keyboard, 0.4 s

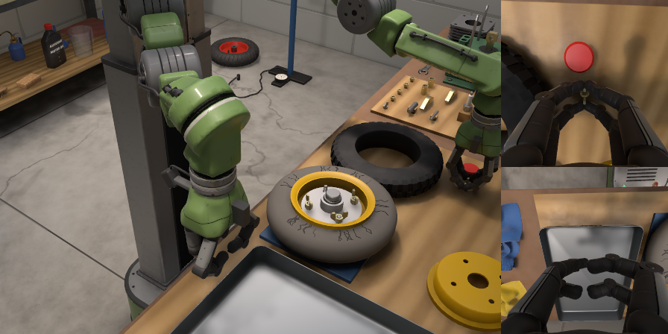R -46 588 534, 1 100 0, 58 0 82, 0, tips 0 0 147, 18 11 108, -18 11 108, -18 -11 108. L 470 731 900, 0 100 0, 81 0 -58, 0, tips 19 7 146, 18 -7 146, -18 -6 146, -18 7 146. Base. Camera 1566, 0 61 79, 100 0 0

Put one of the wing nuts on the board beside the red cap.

L> z6 thumb 0 10 3 index 0 -13 4 middle 0 -12 4 ring 0 12 4
